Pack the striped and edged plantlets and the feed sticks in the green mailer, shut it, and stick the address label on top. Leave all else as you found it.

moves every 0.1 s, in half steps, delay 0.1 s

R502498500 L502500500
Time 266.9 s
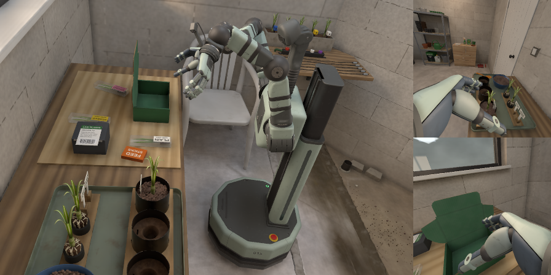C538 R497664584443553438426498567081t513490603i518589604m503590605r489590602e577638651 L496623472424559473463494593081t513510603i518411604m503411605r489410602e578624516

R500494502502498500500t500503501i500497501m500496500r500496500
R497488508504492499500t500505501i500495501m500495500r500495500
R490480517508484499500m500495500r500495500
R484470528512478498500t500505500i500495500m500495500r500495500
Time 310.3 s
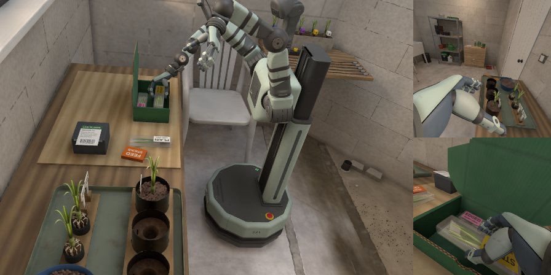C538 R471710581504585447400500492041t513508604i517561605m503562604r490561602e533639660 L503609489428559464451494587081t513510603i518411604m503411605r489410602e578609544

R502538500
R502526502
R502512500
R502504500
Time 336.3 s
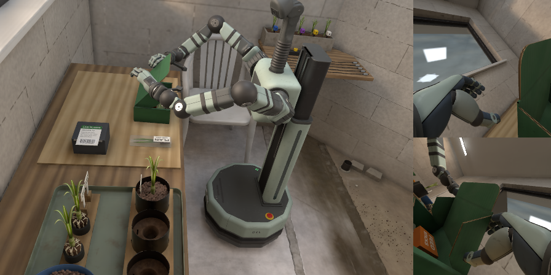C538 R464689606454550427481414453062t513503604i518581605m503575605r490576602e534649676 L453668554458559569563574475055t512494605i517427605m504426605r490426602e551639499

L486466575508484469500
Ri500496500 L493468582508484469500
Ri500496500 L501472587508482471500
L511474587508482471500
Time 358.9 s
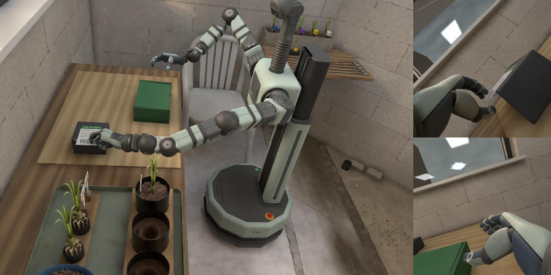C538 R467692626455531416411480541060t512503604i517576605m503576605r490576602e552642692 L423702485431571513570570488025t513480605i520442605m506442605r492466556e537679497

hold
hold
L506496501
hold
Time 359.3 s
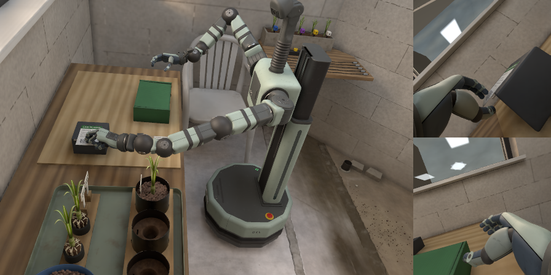C538 R467692626455531416411480541060t512503604i517576605m503576605r490576602e552642692 L422702485431571512570571488025t513480605i520442605m506442605r492466556e536682499

hold
hold
hold
L506496503
L508496503
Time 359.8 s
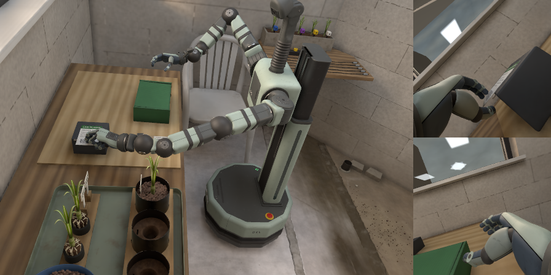C538 R467692626455531416411480541060t512503604i517576605m503576605r490576602e552642692 L422702485430571512570571488025t513480605i520442605m506442605r492466556e536682499

hold
hold
L504498503
hold
Lt500496500i500503500m500503500
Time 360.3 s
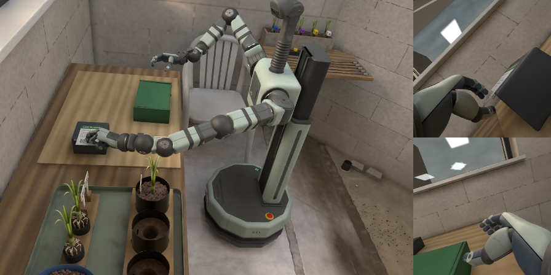C538 R467692626455531416411480541060t512503604i517576605m503576605r490576602e552642692 L422702485430571512570571488025t513480605i520442605m506442605r492466556e537680498

Lt500494500i500505500m500505500
Li500505500
Lt500495500i500505500m500505500
Lt500496500i500505500m500505500
Lt500496500i500505500m500505500
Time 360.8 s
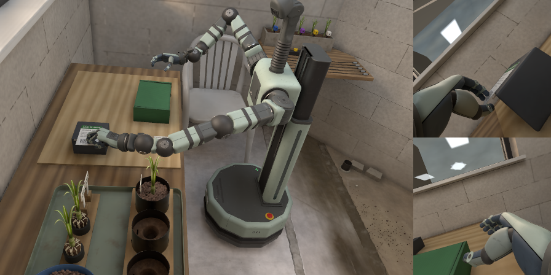C538 R467692626455531416411480541060t512503604i517576605m503576605r490576602e552642692 L422702485430571512570571488013t513473605i520448605m506448605r492466556e537680498

Lt500495500i500505500m500505500
Lt500495500i500501500m499500500
Lt500495500m500499500
Lt500495500
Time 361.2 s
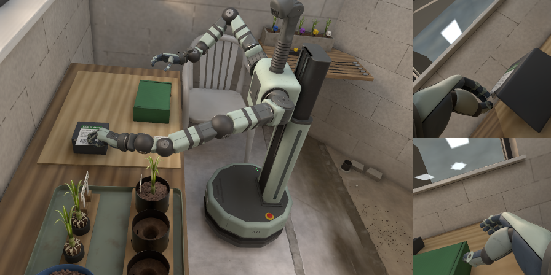C538 R467692626455531416411480541060t512503604i517576605m503576605r490576602e552642692 L422702485430571512570571488005t513469605i520450606m505450605r492466556e537680498

Lt500498499i500503499m500502499
Lt500495498i499506498m500504499r500500499
Lt500494497i499508497m500505498r500500497
hold
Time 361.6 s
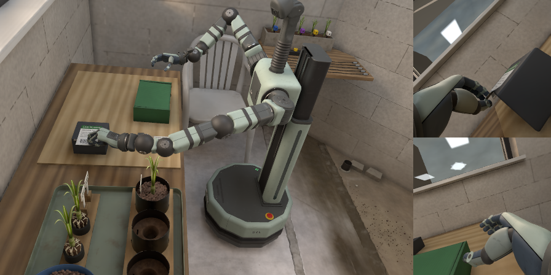C538 R467692626455531416411480541060t512503604i517576605m503576605r490576602e552642692 L422702485430571512570571488001t513465604i520451606m505451605r492466555e537680498

hold
Lt501496499r500500498
Lr500500498
Lm499503499r500500498
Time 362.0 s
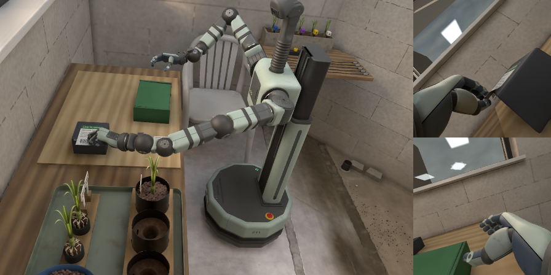C538 R467692626455531416411480541060t512503604i517576605m503576605r490576602e552642692 L422702485430571512569571488000t513464603i520452605m506452604r492466552e537680498

Lr500500498
Lr500500498
Lr500500498
Lr500499498
hold
Lr500499499
L504496503i498507498r500499499
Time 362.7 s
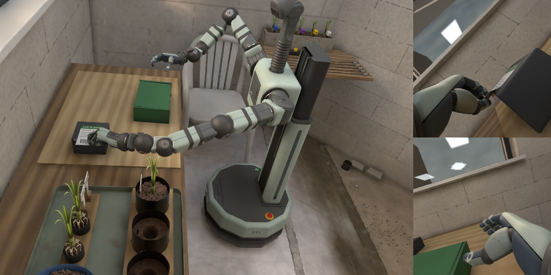C538 R467692626455531416411480541060t512503604i517576605m503576605r490576602e552642692 L422702485430570512569571488000t513464604i520452605m505453604r492465548e537680498

L505488505
L505476507r500499499
L506462511
L506452515t502495498i500504499
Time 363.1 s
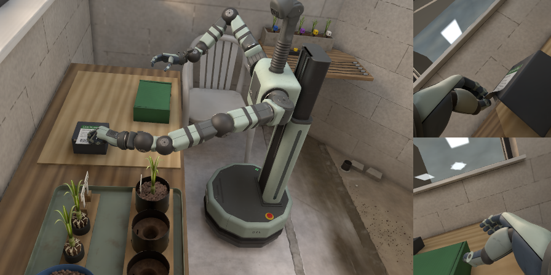C538 R467692626455531416411480541060t512503604i517576605m503576605r490576602e552642692 L422699486431571512570571488000t512464604i519455605m505453604r492464547e537674497

L506442517t502494498i500502499m500502499
L504436518
L502428514m500503499
L502424512t501495498
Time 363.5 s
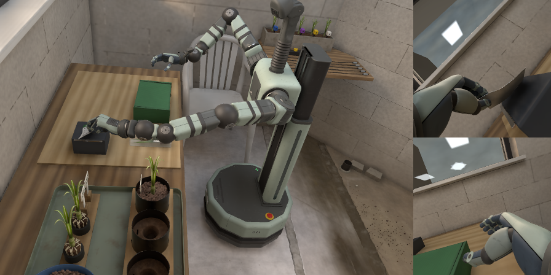C538 R467692626455530416411480541060t512503604i517576605m503576605r490576602e552642692 L422688489430571512570571488000t513464604i520455605m505453604r492464547e539666498

L503426508
L505442505
L504472503m500502499
hold
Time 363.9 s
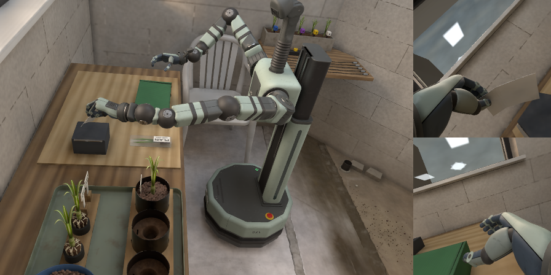C538 R467692626455530416411480541060t512503604i517576605m503576605r490576602e552642692 L422672491430571512570571488000t513464604i520455604m505454604r492464547e539659500

hold
L504498501
Rt500502500i500498500m500498500r500498500 L504498503500500502500
R502496498504498503500t500505500i500495500m500495500r500495500 L512498517499502504500t500495498
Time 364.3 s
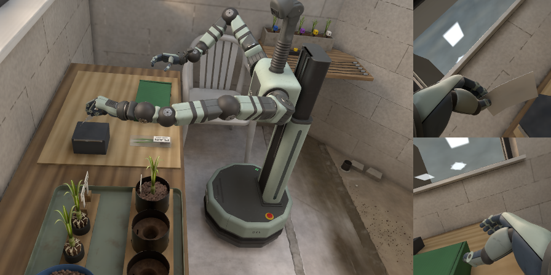C538 R467692626455531416411480541060t512503604i517576605m503576605r490576602e552642692 L422672491431571512570571488000t513464604i520455604m505454604r492464547e539659500

R499494494509494507500t500505500r500495500 L522500531499502506500
R496492488513490510500t500505500i500495500m500495500r500495500 L535500554499504510500
R496490486520486516500t500505500i500495500m500495500r500495500 L546502575498506514500e539442491
R496488482524484517500t500505500i500495500m500495500r500495500 L552504588496506519500
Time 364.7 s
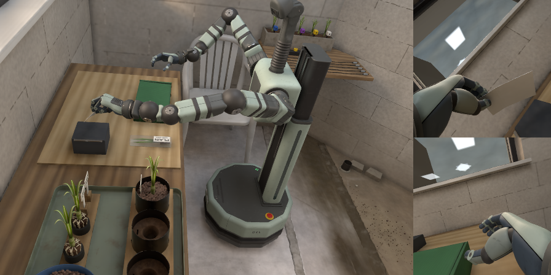C538 R466691624458535416410471533049t512508604i517570605m503570605r490570602e550641691 L427672500426566513564575485000t513464603i520455604m505454604r492464547e547646498

R493488481525482519500t500505500i500495500m500495500r500495500 L554506592498506518500
R493486479525482519500t500504500i500495500m500495500r500495500 L555506594498506518500
R493488481525482519500t500504500i500495500m500495500r500495500 L555506594496506519500
R493486481525482519500t500504500i500495500m500495500r500495500 L555504594496508519500
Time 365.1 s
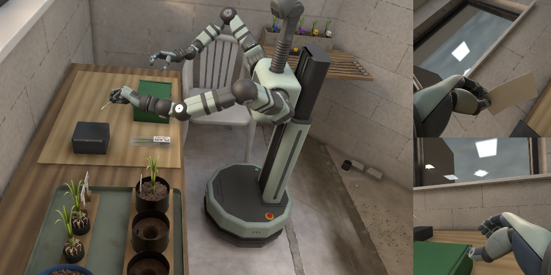C538 R465689620463544418412456516039t512513604i517565605m503565605r490565602e549640688 L437673517419556515554582482000t513464603i520455604m505454604r492464547e551640498

R493486481525484519500t500504500i500495500m500495500r500495500 L554504592498508518500
R495486478525484519500t500504500i500495500m500495500r500495500 L554504592498506518500i500502500
R495488478525482519500t500504500i501495500m500495500r500496500 L552504592498506518500
R493488481525482519500t500504500i501495500m500495500r500496500 L552504592496506519500
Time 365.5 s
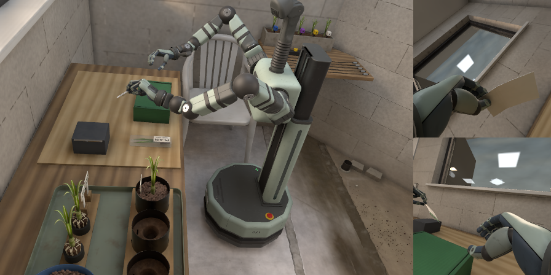C538 R463686615467556424420441492027t512518604i517558605m503558605r490558602e546637682 L450674541411543518539589477000t513464603i520454605m505454604r492464547e550636503

R493486481525482519500t500504500i500495500m500495500r500496500 L552504592496508519500
R495486478525484519500t500505500i500495500m500495500r500496500 L552504590497508521500
R495486478525484519500t500505500i500495500m500495500r500496500 L552504590497506521500e454546530
R495486478527482519500t500505500i500494500m500495500r500496500 L550506586498506518500e453566510
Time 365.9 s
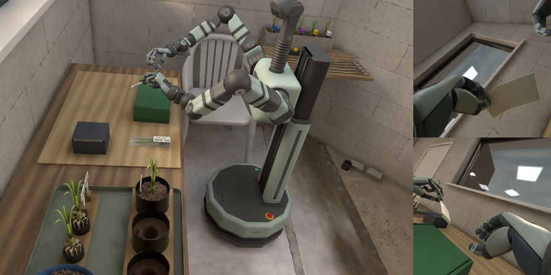C538 R461684611468565431432434470016t513523605i518552605m503552605r490553602e544635676 L461675562407530522524593473000t513464603i520455605m505454604r492464547e542642511

R495488478527482519500t500505500i500494500m500495500r500496500 L547504579498506518500e454576504
R495488476525484519500t500505500i500494500m500495500r500496500 L536502560498504514500e465572496
R495488478525484519500t500505500i500494500m500495500r500496500 L525500539497502510500e480562486
R497488480522484517500t500505500m500495500r500495500 L515498520499502506500e492540483
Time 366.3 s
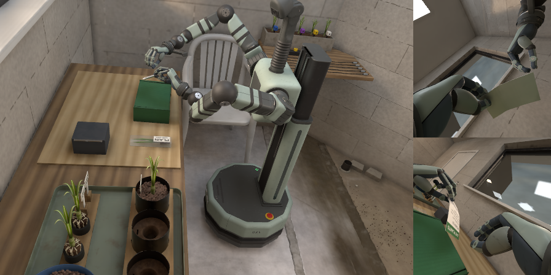C538 R459682606467573440447433448004t513529605i518545606m503546605r490549602e542632670 L469676577405521524513595472000t513464603i520455605m505454604r492464547e535657510

R498488482520486516500t500505500r500495500 L507498505e499520490
R498492488511492509500t500505500r500495500
hold
R502500502500500500500t501507497i499495498m500498499
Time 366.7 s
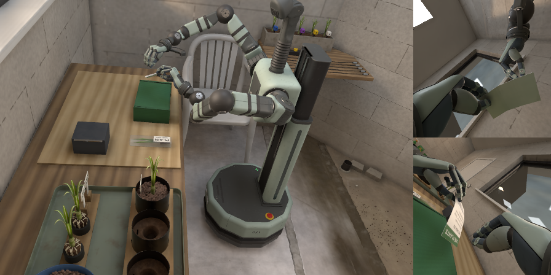C538 R458680603465577446458436436000t513533605i518543606m503542605r490544602e542632667 L470676579405519525512595471000t513464603i520455605m505454604r492464547e535659509

Rt502515494i499491496m500496498
Rt502517492i499489495m500495497
Rt501507497i499495498m500498499
Rt501502499i499497499m501500500 L502500498
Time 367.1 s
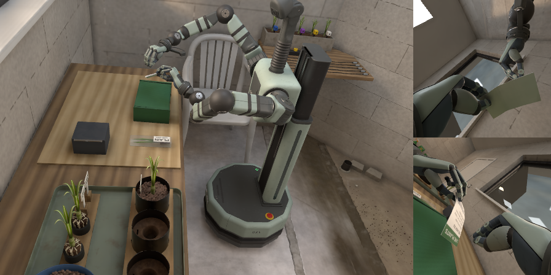C538 R458681604465577446458436436000t512537603i519542605m503540604r490542602e542632667 L470676579405519525512595471000t513464603i520455605m505454604r492464547e535659509

R504496499t501501499i499498499m501500500 L501500496
L502500498
L502500500
Rt500503499
Li499503499
